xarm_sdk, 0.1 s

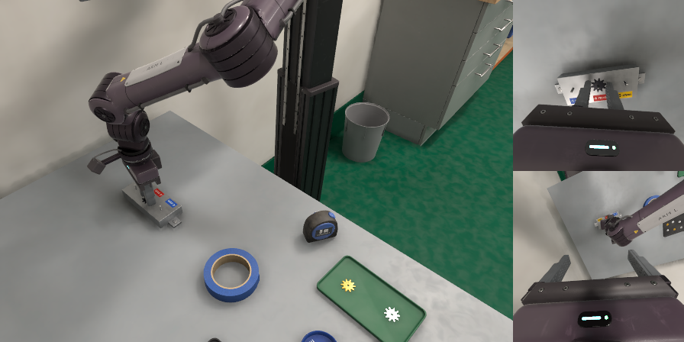R 479 60 501, 0 0 -100, 0 100 0, 110. L 468 127 38, 0 0 -100, 1 -100 0, 28. Camera 608 806 715, -40 -61 -68, -83 55 0
right.set_servo_cartesian([478.8, 59.7, 501.1, -179.8, -0.1, -180.0])
right.set_gripper_position(850)
left.set_servo_cartesian([468.1, 126.8, 38.0, 179.9, -0.1, 0.8])
left.set_gripper_position(214)

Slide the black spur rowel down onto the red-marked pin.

right.set_servo_cartesian([478.9, 60.0, 501.0, -179.9, -0.1, -180.0])
left.set_servo_cartesian([467.8, 127.3, 37.1, 179.9, 0.0, 0.8])
left.set_gripper_position(307)
